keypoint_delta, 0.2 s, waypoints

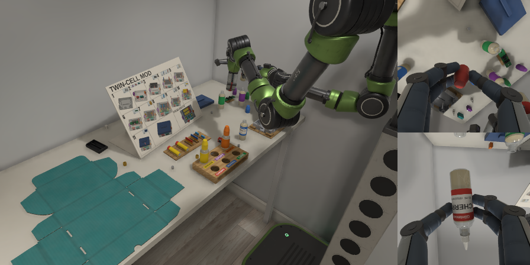R 247 529 1307, -73 18 66, -65 13 -75, 25, tips 0 -23 145, 12 20 146, -12 18 146. L 160 554 1188, -4 99 13, 7 -13 99, 12, tips 0 14 143, 12 -15 146, -12 -16 146. Base. Camera 1545, 2 57 82, 100 -3 0

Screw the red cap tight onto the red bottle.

R464531511570460537574456579t500515495i500489496m500486495 L522433536495493516497495540t500485494i500513494m500516493 B500499500
